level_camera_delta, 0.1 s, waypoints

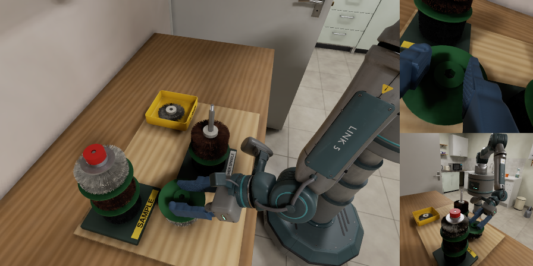R -33 490 272, -83 47 30, 33 -3 94, 43. Camera 1443, 1 74 67, 100 -1 0

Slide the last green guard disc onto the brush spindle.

R500500500500500500486
